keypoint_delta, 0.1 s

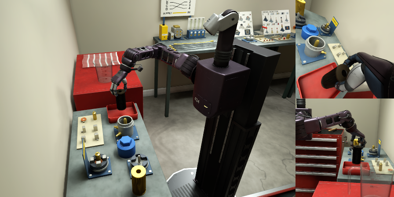R -147 549 947, 0 100 0, -75 0 -66, 45, tips 13 9 104, 20 67 105, 5 67 105, -9 36 48, -19 35 44. Base. Camera 703, 0 53 85, 100 0 0

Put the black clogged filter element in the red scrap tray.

R500528501489500490511500510t500507500i500496500m500496499r499500501l500500500
